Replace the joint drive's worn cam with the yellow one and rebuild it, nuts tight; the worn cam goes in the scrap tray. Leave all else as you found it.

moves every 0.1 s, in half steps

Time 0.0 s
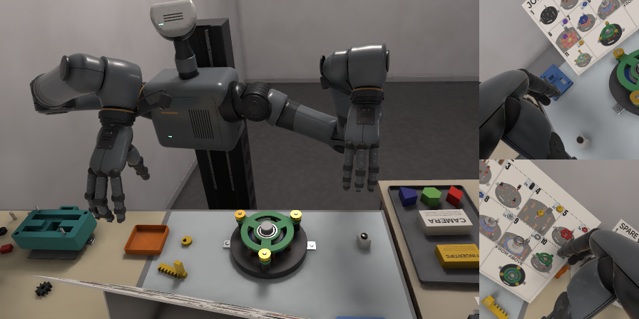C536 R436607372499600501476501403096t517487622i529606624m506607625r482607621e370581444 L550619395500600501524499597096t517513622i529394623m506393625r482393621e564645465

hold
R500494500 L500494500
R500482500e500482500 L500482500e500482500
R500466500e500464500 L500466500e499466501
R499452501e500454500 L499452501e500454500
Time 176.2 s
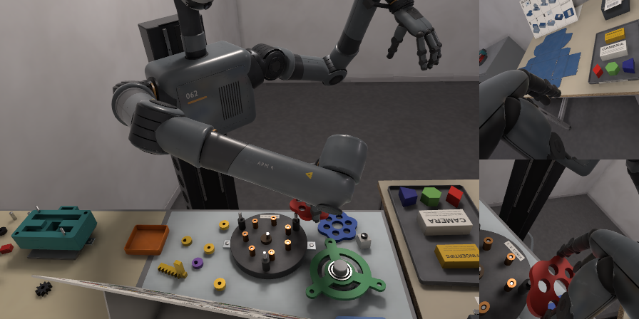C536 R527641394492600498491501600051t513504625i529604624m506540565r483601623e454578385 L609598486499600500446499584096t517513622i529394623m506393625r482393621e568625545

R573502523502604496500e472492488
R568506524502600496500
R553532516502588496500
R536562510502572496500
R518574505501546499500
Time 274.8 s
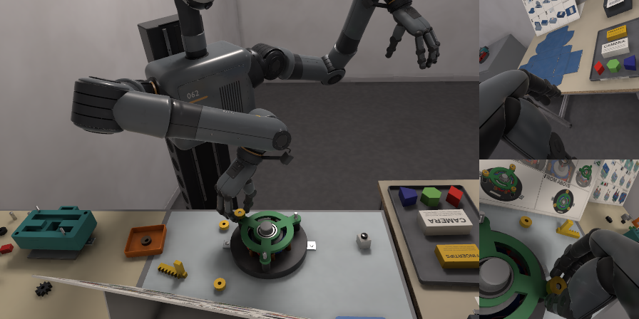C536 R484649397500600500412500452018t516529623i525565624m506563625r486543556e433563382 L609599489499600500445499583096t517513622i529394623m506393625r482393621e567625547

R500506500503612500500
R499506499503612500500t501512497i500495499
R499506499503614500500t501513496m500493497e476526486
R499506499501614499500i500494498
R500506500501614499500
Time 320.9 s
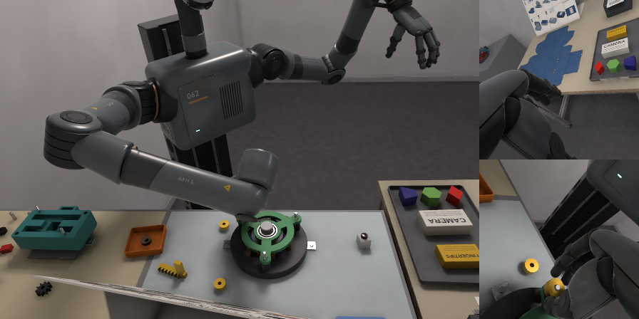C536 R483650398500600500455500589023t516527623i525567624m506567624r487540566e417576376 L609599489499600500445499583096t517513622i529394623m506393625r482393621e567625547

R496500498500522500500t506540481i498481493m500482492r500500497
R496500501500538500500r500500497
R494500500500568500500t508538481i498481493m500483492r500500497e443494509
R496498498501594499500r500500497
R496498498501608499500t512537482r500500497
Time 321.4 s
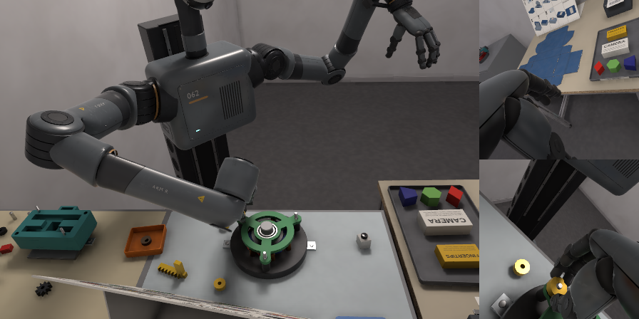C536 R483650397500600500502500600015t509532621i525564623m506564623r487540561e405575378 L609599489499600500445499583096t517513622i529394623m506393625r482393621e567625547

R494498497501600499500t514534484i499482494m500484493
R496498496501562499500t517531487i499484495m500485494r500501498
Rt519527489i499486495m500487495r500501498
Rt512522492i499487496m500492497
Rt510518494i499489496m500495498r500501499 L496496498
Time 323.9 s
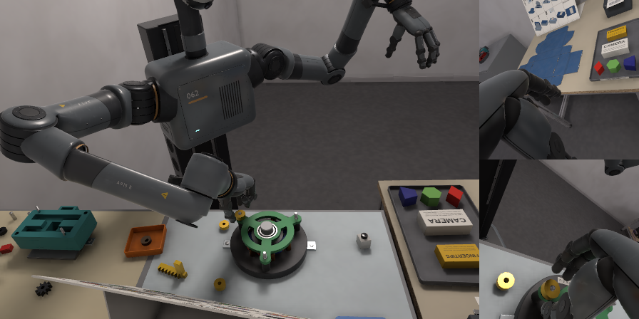C536 R483645397500600500540500592040t516519623i526575625m506575625r487540566e393573382 L609599489499600500445499583096t517513622i529394623m506393625r482393621e567625547

R500476503499422501500e563490480
R496486504499404501500e574496477
R490492507499396501500e576496482
R483498511499392501500e573496487
R478500512499390501500e564492493
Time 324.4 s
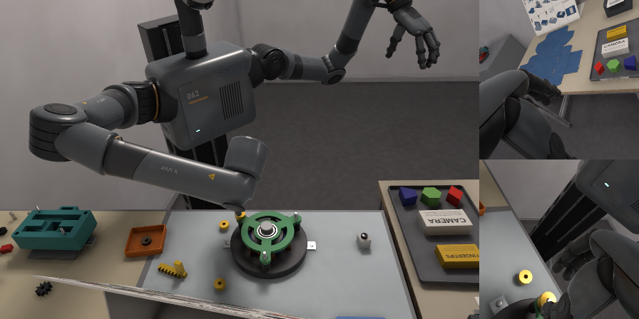C536 R480642398501600500451500587040t516519623i526575625m506575625r487540566e411572378 L609599489499600500445499583096t517513622i529394623m506393625r482393621e567625547

R478500512499392501500
R478502512499394501500
R478502512497392503500
R478502512497392503500e531480507
R480506511499392501500e524462514
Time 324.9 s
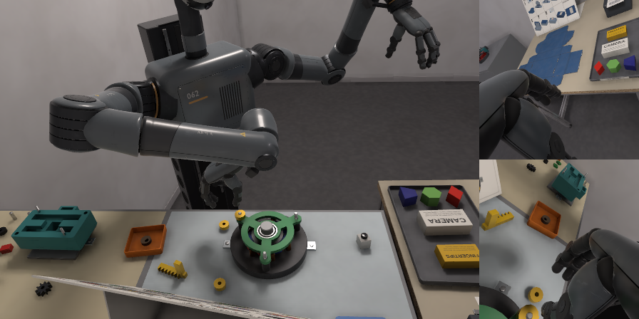C536 R474642401501600500400501506040t516519623i526575625m506575625r487540566e422568378 L609599489499600500445499583096t517513622i529394623m506393625r482393621e567625547

R481518509499394501500e516460515
R486536508499396501500e514480509
R491552505499404501500e513498502
R496552501499426501500
R497542500500450500500
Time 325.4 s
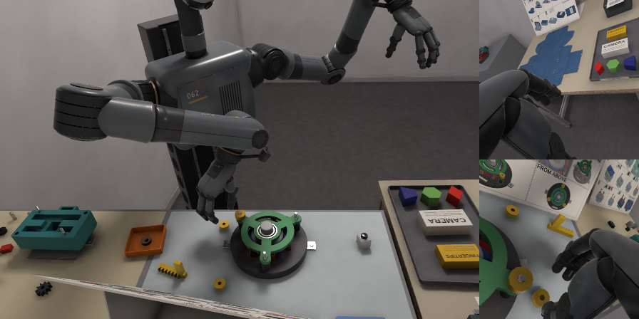C536 R471653402499600500428500430040t516519623i526575625m506575625r487540566e425564380 L609599489499600500445499583096t517513622i529394623m506393625r482393621e567625547

R500522500500476500500
hold
R500500500499500499500
hold
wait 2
R499502501
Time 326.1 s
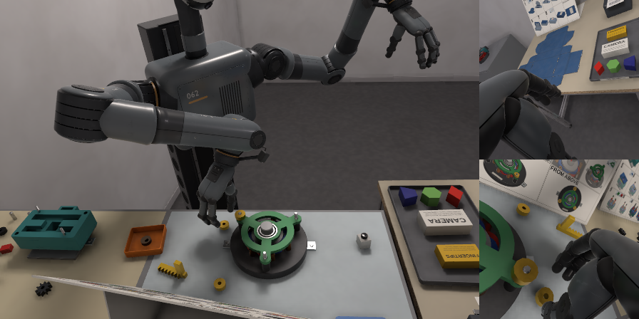C536 R471655402500600500433500425040t516519623i526575625m506575625r487540566e425565380 L609599489499600500445499583096t517513622i529394623m506393625r482393621e567625547

R498518504
R497536506
R497542503
R500538500
R500524500
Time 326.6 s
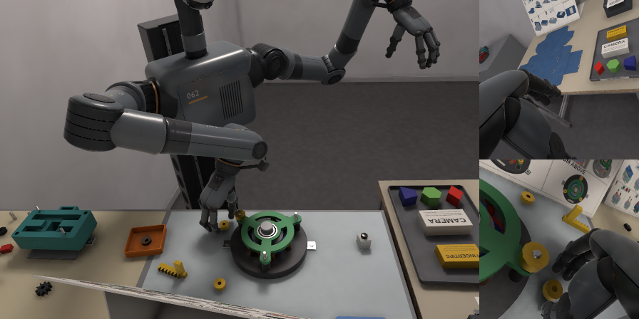C536 R471663403500600500433500426040t516519623i526575625m506575625r487540566e429570379 L609599489499600500445499583096t517513622i529394623m506393625r482393621e567625547

hold
hold
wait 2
Rt500503500i500497500m500497500
Rt500508500i499492500m500492500
Rt501504500i500498500m500498500
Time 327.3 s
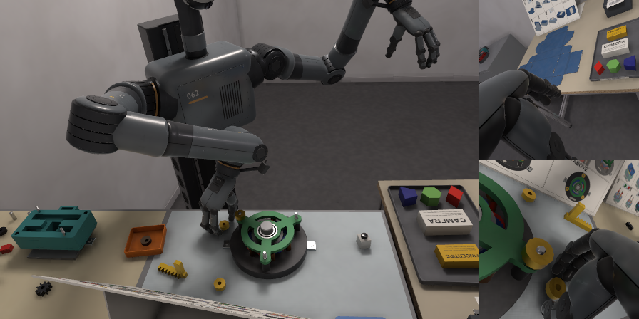C536 R471664403500600500433500426034t516521623i526572625m506572625r487540566e429570378 L609599489499600500445499583096t517513622i529394623m506393625r482393621e567625547

Rt502517496i499492498m500492497r500500498
Rt500502500i500496500m500496500r500500501
Rt500501501r500500501
Rt500504500i500498500m500499500r500500501
Rt502523493i499490497m500491496r500500497
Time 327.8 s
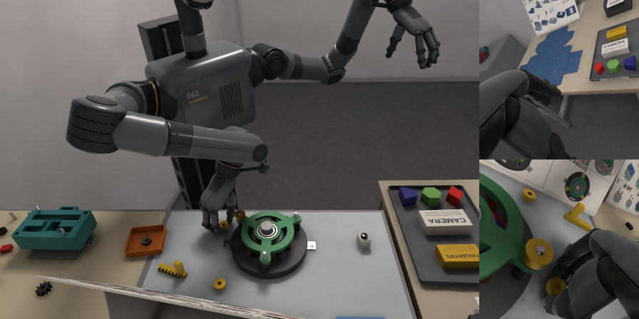C536 R471664403500600500433500426022t517528623i525567625m506566624r487540567e429570378 L609599489499600500445499583096t517513622i529394623m506393625r482393621e567625547

Rt504536483i499483493m500484492
Rt504531486i499484494m500485493r500500497
Ri498482494m500483493r500500497
Rt505528488r500500497
R500498500t504526489i499483495m500484494r500500497
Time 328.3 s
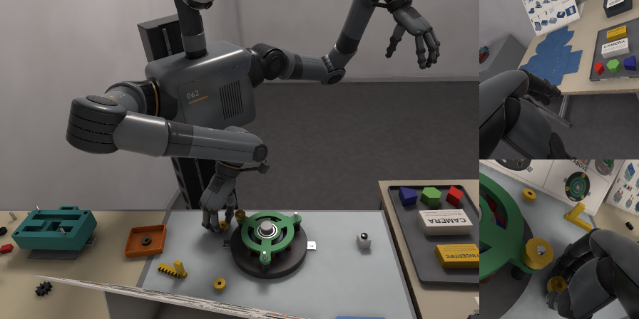C536 R471664403500600500433500426017t516532622i525566624m506566624r487540562e429570378 L609599489499600500445499583096t517513622i529394623m506393625r482393621e567625547

R500490500t504523491i499486496m500486495r500500497
R500480500t503519493i499489497m500489496
R500476500t503516495i499491497m500491497r500501498
R500478500t502513497i499492498m500493498r500501498
R500486500t502511497
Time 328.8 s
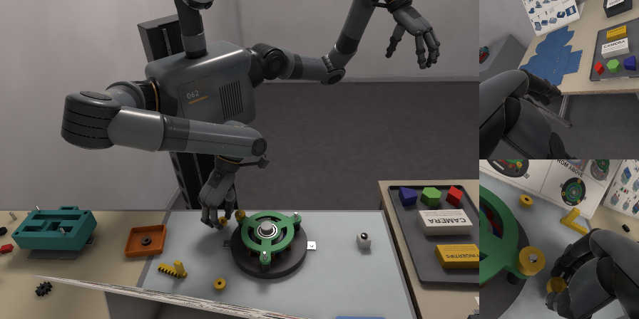C536 R471660403500600500433500426018t517531623i525566624m506565624r487541558e427568379 L609599489499600500445499583096t517513622i529394623m506393625r482393621e567625547

Ri499493498r500501499
Rt502511497m500494498
Ri499494498r500501499
R500496500t502512496i499493498
R500474500500496500500t502513496
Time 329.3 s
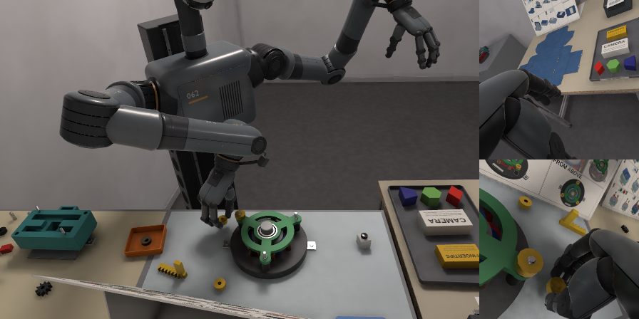C536 R471659403500600500433500426019t517530623i525565624m506565624r486542556e427567379 L609599489499600500445499583096t517513622i529394623m506393625r482393621e567625547

R501448499500490500500t502514496m500493497
R506430489500476500500t502516495i499491498m500492497
R515428475500460500500t502517495e450456522
R533448453500440500500e444466519
R546472432500424500500t502516495e439486513
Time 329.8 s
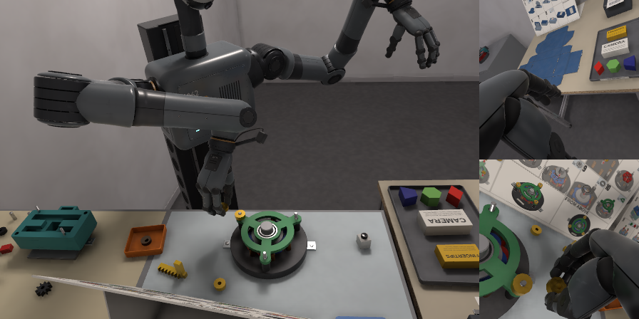C536 R475644397500600500458500409018t517531623i525565625m506565624r486543556e416558383 L609599489499600500445499583096t517513622i529394623m506393625r482393621e567625547

R553488421497414500500t501515495e430502510
R554494417497410500500e429512509
R553498419499412499500t501514496i499492498m500493498e432518509
R553498419499412499500t502513496
R551500423497416497500i499493498
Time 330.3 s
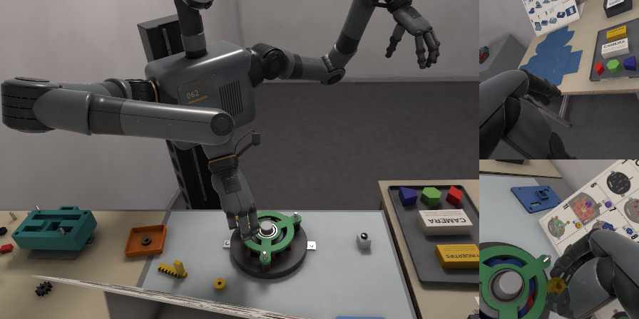C536 R490642377499600501538501407018t517530623i525565625m506565624r486543556e399561385 L609599489499600500445499583096t517513622i529394623m506393625r482393621e567625547

R545502428497422497500t502512497m500494498
R532512449499438499500
R515520472500456497500t501511497i500494498
R505516490500478497500m500495498
R500508497500492497500
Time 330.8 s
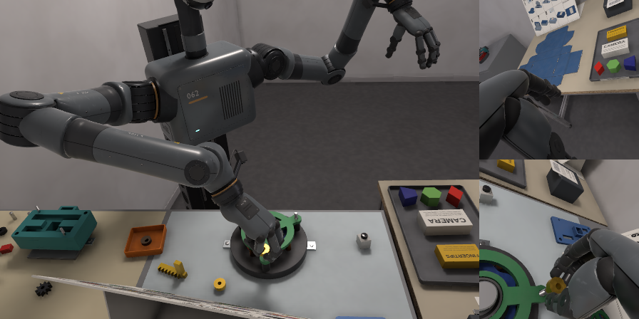C536 R497645365499600500577501437019t517530623i525565624m506565624r486543556e395567384 L609599488499600500445499583096t517513622i529394623m506393625r482393621e567625547

hold
Rt502513496i499493498m500494497
R500502500
R501510501t502514496
R501516504t502515496i499492498m500493498
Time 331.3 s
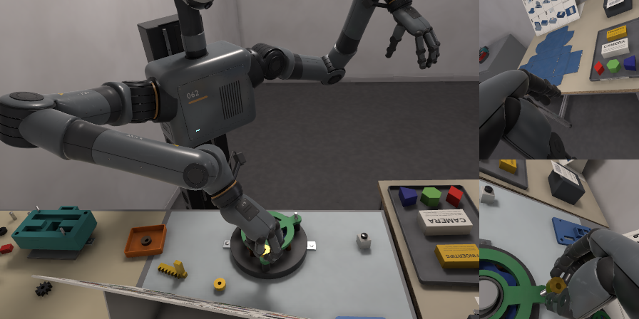C536 R498646366500600500578500437018t517530623i525565624m506565624r486543556e395567384 L609599489499600500445499583096t517513622i529394623m506393625r482393621e567625547

R500512503t502516495i499491498
Rt502517495
Rt502516495m500492497
Rt502515495
Rt502514496i499492497m500493497
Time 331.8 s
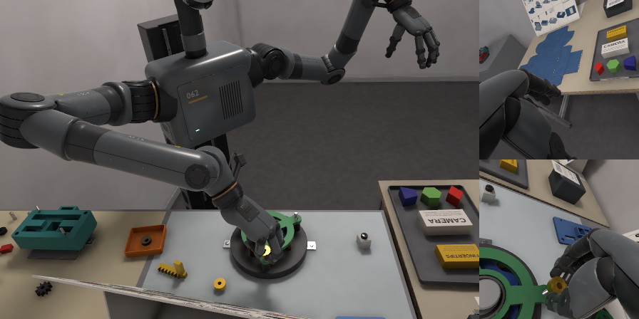C536 R498646366500600500578500437018t517531623i525565625m506565624r486543556e395567384 L609599489499600500445499583096t517513622i529394623m506393625r482393621e567625547

R499504501t502513496
R500502500
R501500499500498500500t502516495i499491498m500492497
R501502499500496500500t503520494i499490498m500491497
R503502500500496500500t503521493i499489497m500490497
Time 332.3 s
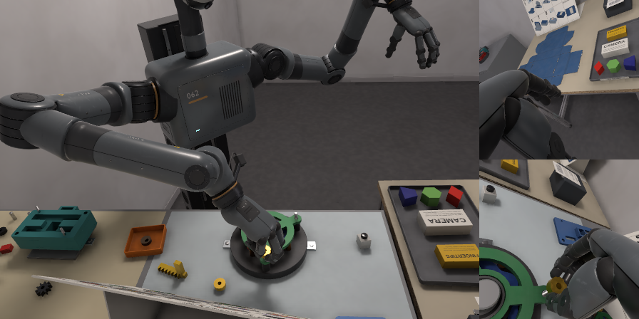C536 R498646366500600500579500438018t517530623i525565624m506565624r486543556e395568384 L609599489499600500445499583096t517513622i529394623m506393625r482393621e567625547

R501502501
R500502503t503518494i499490497m500491497
R498502504t503516495i499491497m500492497
R498502504500504500500t502515496i499492498m500493497
R497502503500506500500t502514496
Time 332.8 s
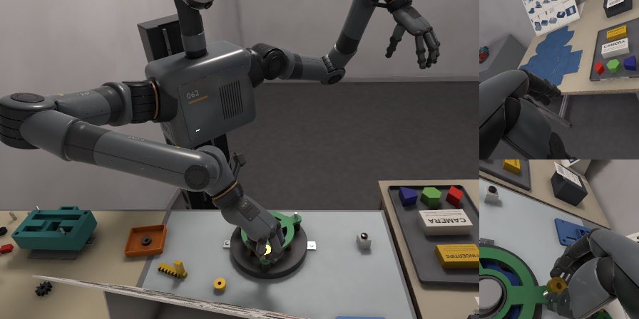C536 R498646366500600500579500438018t517530623i525565624m506565624r486543556e395567384 L609599489499600500445499583096t517513622i529394623m506393625r482393621e567625547

R496504501500506500500i499493498
R496504498500506500500t502513496m500494498
R496504498501506501500
R497504497
R499504496t502514496m500493497
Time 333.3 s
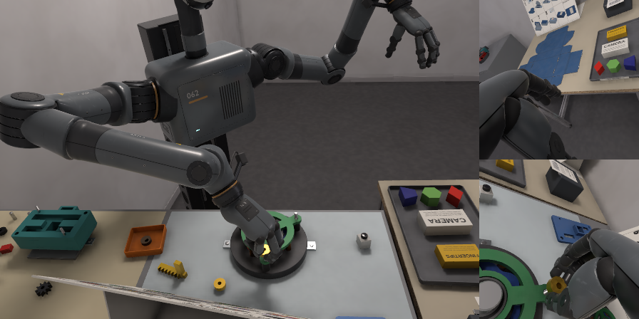C536 R498646366500600500576500435018t517530623i525565624m506565624r486543556e395567384 L609599489499600500445499583096t517513622i529394623m506393625r482393621e567625547

R500504494500498500500
R502504496500496500500t502515495i499491497e506498500
R500504497500496500500e504494502
R501506499t502517495m500493498e503498500
Rt502520494i499490497m500492497
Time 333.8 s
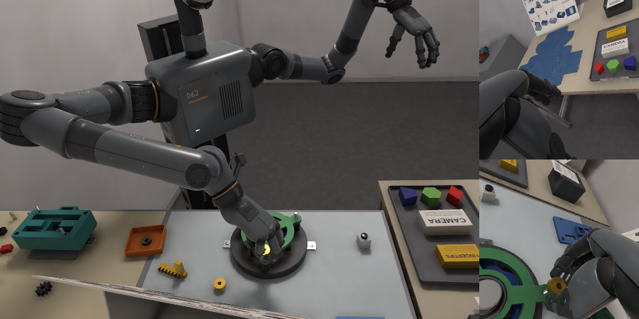C536 R498647366500600500577500436018t517530623i525565624m506564624r486543556e395567384 L609599489499600500445499583096t517513622i529394623m506393625r482393621e567625547

R500506500t502522493m500491497
hold
Rt502520493
hold
Rt503518495i499491498m500492497
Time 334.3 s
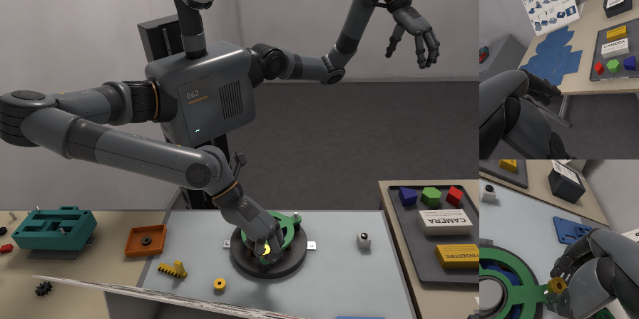C536 R498647366500600500577500436018t517530623i525565624m506565624r486543556e395567384 L609599489499600500445499583096t517513622i529394623m506393625r482393621e567625547

R500498497
R500490497
R500490497t502516495i499492497m500493497
R500494500t501514496i499492498m500494498
Rt501512496i500494498m500495498
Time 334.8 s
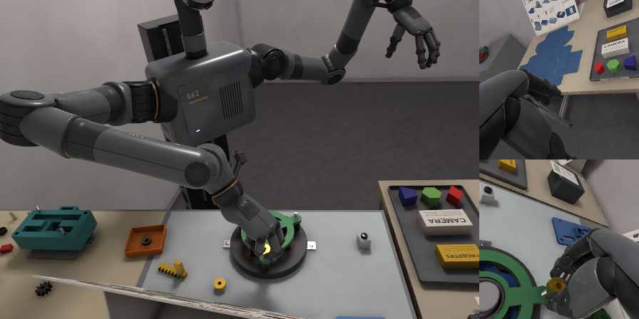C536 R498645366500600500577500437018t517530623i525565624m506565624r486543556e395566384 L609599489499600500445499583096t517513622i529394623m506393625r482393621e567625547

Rt501511497
R500502500t501510497m500495498
R499508501t501512497m500494498
R498516504t501514496i499492498
R500512503500498500500m500493498
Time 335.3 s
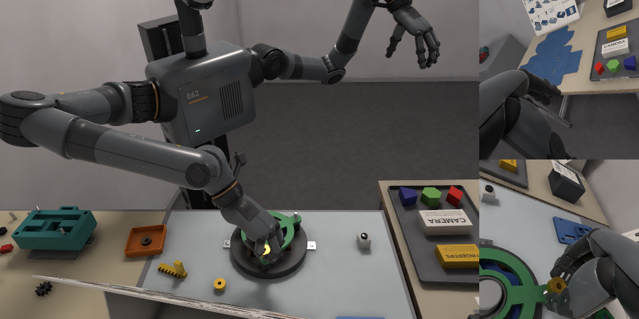C536 R498647366500600500577500436018t517530623i525565624m506565624r486543556e395567384 L609599489499600500445499583096t517513622i529394623m506393625r482393621e567625547

hold
Rt503515495m500493497
Rt503514496
hold
R499502499t502516495m500492497
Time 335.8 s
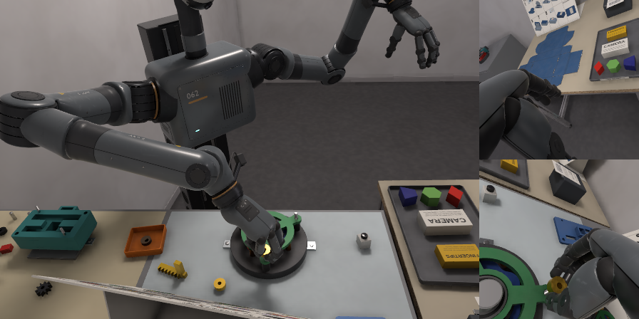C536 R498647366500600500578500437018t517531623i525565624m506565624r486543556e395567384 L609599489499600500445499583096t517513622i529394623m506393625r482393621e567625547

R499500499i499491497
R500500497500498500500t502517494
R503500497500496500500
R503500500500496500500t502518494
R503500503500496500500t503519494i499490497m500491497
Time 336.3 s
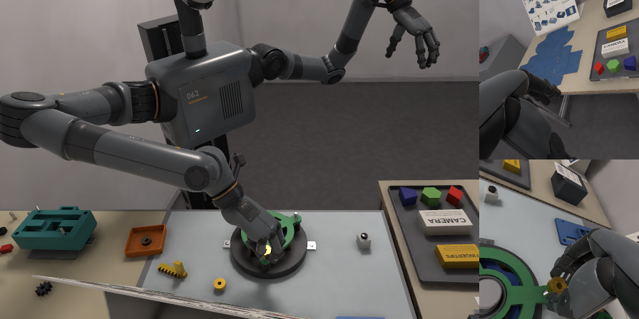C536 R498646366500600500579500439018t517531623i525565624m506565624r486543556e395567384 L609599489499600500445499583096t517513622i529394623m506393625r482393621e567625547

R501500504t503520493i499489497m500490496
R498500504500502500500
R496502504500506500500t503519494m500491497
R494502503500506500500
R494502500500506500500
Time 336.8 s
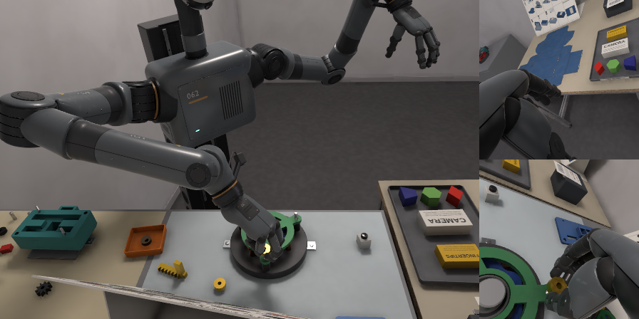C536 R498647367500600500578500437018t517531623i525565624m506565624r486543556e395567384 L609599489499600500445499583096t517513622i529394623m506393625r482393621e567625547

R496500498500506500500t502517494i499490497
R497498497500506500500
R499500496t502516495i499491497m500492497
R500500494t502515495
R500500494500498500500
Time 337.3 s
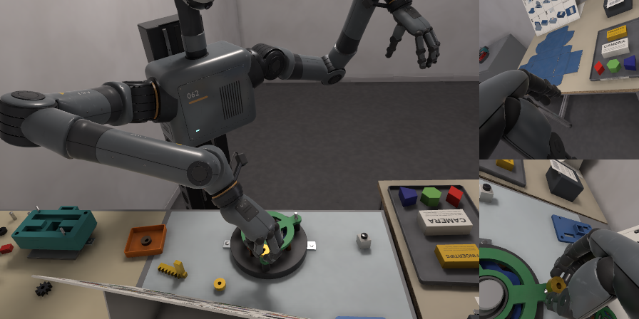C536 R497647366500600500576500434018t517531623i525565624m506565624r486543556e395567384 L609599489499600500445499583096t517513622i529394623m506393625r482393621e567625547

R502500496500496500500
R503500497500494500500
R503502500t502518494
Rt502519494
R500502500i499491498m500492497
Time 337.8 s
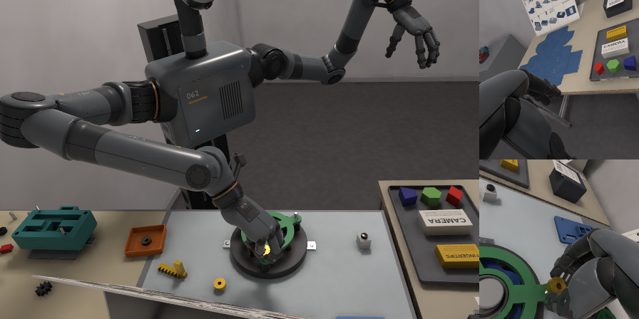C536 R498647366500600500578500437018t517530623i525565624m506564624r486543556e395567384 L609599489499600500445499583096t517513622i529394623m506393625r482393621e567625547

R500502500 L500500500
hold
hold
Rt501517495m500493497
Rt501516495i499492497
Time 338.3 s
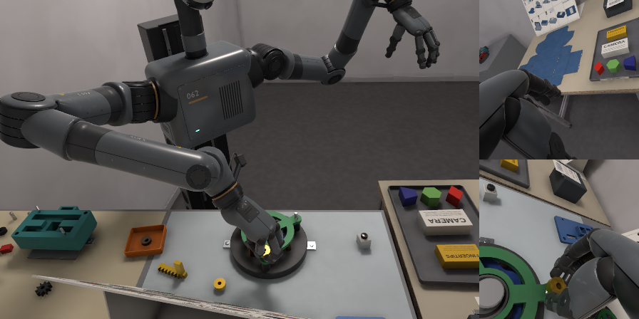C536 R498647367500600500578500437018t517530623i525565624m506564624r486543556e395567384 L609599489499600500445499583096t517513622i529394623m506393625r482393621e567625547

R500504500t501519494i499491497m500492497
R499512501t502519494
R499516501500508500500t502521493i499490497m500491496
R500510500500522500500t503521493
R500502500501548501500
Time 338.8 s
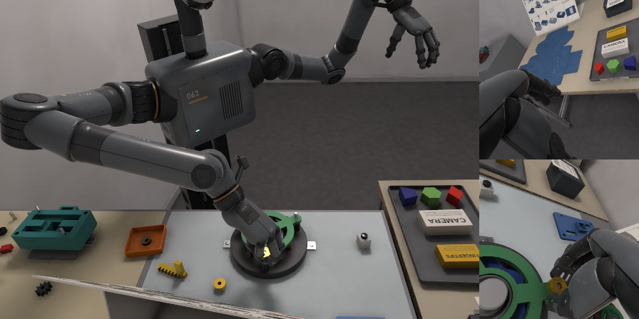C536 R498649367500600500573500431018t517530623i525565624m506564624r486543556e397567383 L609599489499600500445499583096t517513622i529394623m506393625r482393621e567625547

R500502500501580501500t503522493i499489497e564482487
R500504500501602501500
R500504500500610500500t503522492m500490496
R500504500501610501500t503521493e605500490
R499504501501612501500t503520493i499489497m500491497
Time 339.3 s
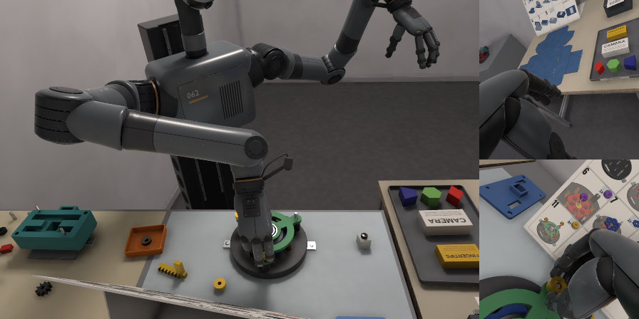C536 R498649367501600500492500400017t517531623i525565624m506564624r486543556e419565380 L609599489499600500445499583096t517513622i529394623m506393625r482393621e567625547

R499504501501612501500i499490497
R499504501501614501500t502519494m500492497
R499504501503612500500t502518494
R497506503503612500500e559526505
R497506503503612500500i499491497e553512511
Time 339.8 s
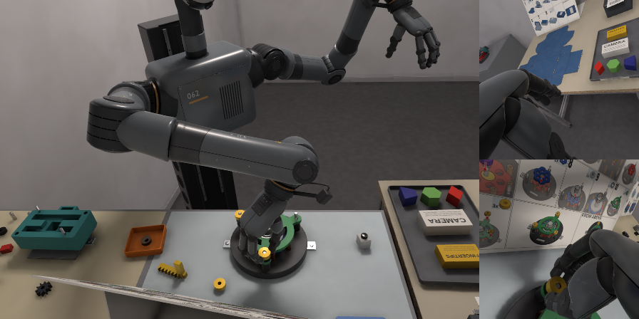C536 R498649366500600499410500457018t517530623i525565624m506564623r486543556e439571380 L609599489499600500445499583096t517513622i529394623m506393625r482393621e567625547

R497504503503612500500e537514507
R497504503504612499500t501520493i499490497
R497504503503612497500
R497504503503612497500t501522492
R498504504503612497500
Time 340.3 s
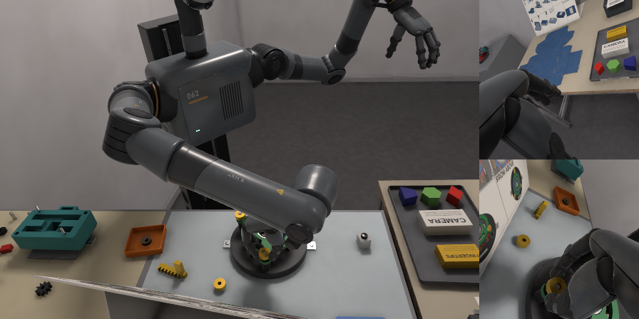C536 R498649366499600499417500556018t516529623i525564624m506563623r486543556e442579379 L609599488499600500445499583096t517513622i529394623m506393625r482393621e567625547

R498504504503612497500e447520484
R498504504503612497500
R500504503503612497500
R500504503502614496500t504523492
R499502501502614496500
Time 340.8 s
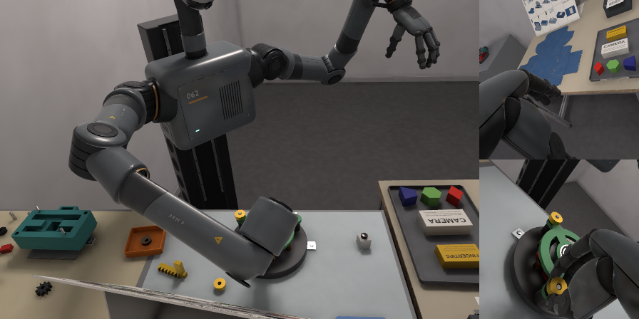C536 R497649366499600499506501600018t515529623i525564624m506564623r486543556e424582375 L609599488499600500445499583096t517513622i529394623m506393625r482393621e567625547

R500502500502612496500
R500502500502612496500
R500502497502614496500
R500502497502610496500
R500502497500606494500
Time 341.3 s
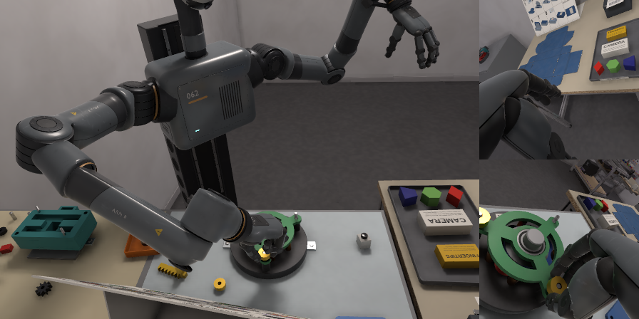C536 R497650367498600500589502546018t516530623i525565624m506564623r486543556e399577379 L609598489499600500445499583096t517513622i529394623m506393625r482393621e567625547

R500500497500592494500t505522492i499490497m500491497
R500500497500554497500i499489497
hold
hold
hold
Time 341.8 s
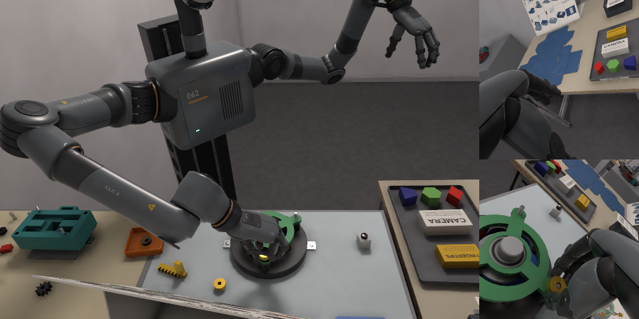C536 R497650367499600500600501505017t518531623i525565624m506564624r486543556e394571383 L609599489499600500445499583096t517513622i529394623m506393625r482393621e567625547

Rt501515496i499492498m500494498
Rt500504499i500497499m500498499
R501502499500496500500t500499500i500501500m500501500
R501502499500490500500t500499500
R500502497500478500500t500499500i500502500m500502500
R500502497500464500500t500498500i500503500m500503500
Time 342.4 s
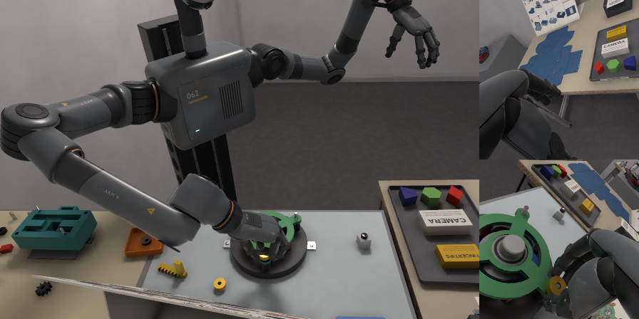C536 R498650367500600500599500513022t518528623i525567624m506566624r486543556e394573382 L609599489499600500445499583096t517513622i529394623m506393625r482393621e567625547

R500502500499436501500t500494500i501506500m500506500r500499502
R501502501499410501500t499493500i501506500m500506500r500499505e551530475
R503502500500398500500i500504500r500499505
R503500500500394500500i500501500r500499505
R501500501500394503500r500499505
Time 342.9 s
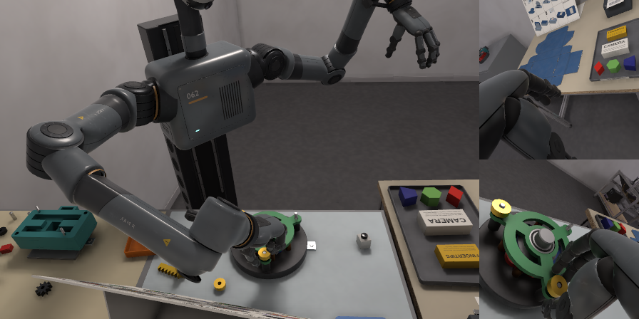C536 R498650366501600500560500580036t517521623i526574624m506572624r487541562e408581376 L609599489499600500445499583096t517513622i529394623m506393625r482393621e567625547

R501500504497394503500m500501501r500499505
R501500504497394503500
R501500501497394503500
R501500501497394503500e589492511
R500500500497394503500
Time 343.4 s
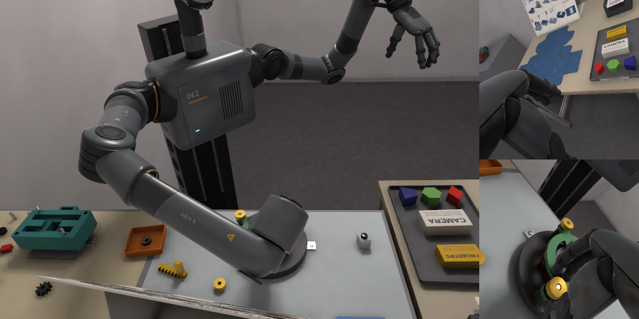C536 R498650367501600501466500594036t517521623i526573624m506573625r487540567e432584376 L609599489499600500445499583096t517513622i529394623m506393625r482393621e567625547

R500498500497394503500
R500498500497394503500
R500500500496394501500
R500500500496394501500e523446519
R500498500496394501500
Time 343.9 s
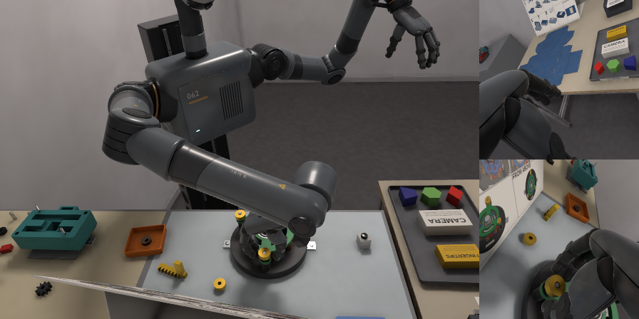C536 R498650367501600501403501524036t517521623i526573624m506573625r487540567e443576380 L609599489499600500445499583096t517513622i529394623m506393625r482393621e567625547

R499498499496392501500e498444515
R499498499496394501500
R499498499497396500500
R499498501499396501500
R499498501499394501500
